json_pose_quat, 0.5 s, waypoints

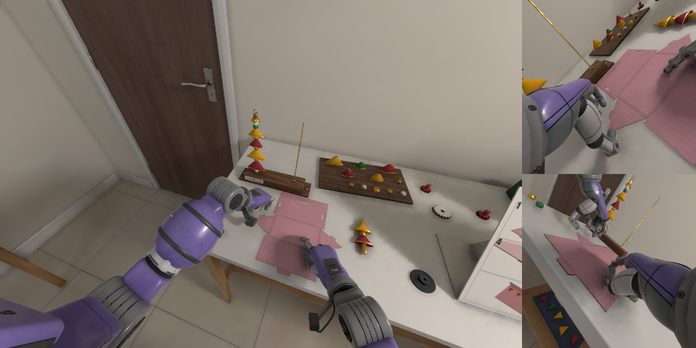R 417 -70 -16, 34 13 -93, 87 33 36, 0, tips 33 78 94, 29 113 120, 6 40 64, -10 37 59. L 515 108 13, 1 0 -100, -89 47 -1, 31, tips 15 -15 108, 16 -79 108, 6 -43 74, -10 -40 66. Base. Camera 155 19 565, 70 17 -69, 23 -97 0
{"right": {"position": [0.417, -0.070, -0.016], "rotation": [0.104, 0.558, 0.810, 0.150], "gripper": 0.000, "thumb": [0.033, 0.078, 0.094], "index": [0.029, 0.113, 0.120], "middle": [0.006, 0.040, 0.064], "ring": [-0.010, 0.037, 0.059]}, "left": {"position": [0.515, 0.108, 0.013], "rotation": [0.003, -0.517, 0.856, -0.001], "gripper": 0.031, "thumb": [0.015, -0.015, 0.108], "index": [0.016, -0.079, 0.108], "middle": [0.006, -0.043, 0.074], "ring": [-0.010, -0.040, 0.066]}, "base": [0.000, 0.000, 0.000]}

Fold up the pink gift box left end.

{"right": {"position": [0.416, -0.071, -0.020], "rotation": [0.100, 0.559, 0.811, 0.141], "thumb": [0.033, 0.077, 0.096], "index": [0.029, 0.104, 0.123], "ring": [-0.010, 0.038, 0.059]}, "left": {"position": [0.516, 0.108, -0.003], "rotation": [-0.002, -0.503, 0.864, 0.000], "gripper": 0.032, "thumb": [0.015, -0.014, 0.108], "middle": [0.006, -0.043, 0.075], "ring": [-0.011, -0.040, 0.066]}}
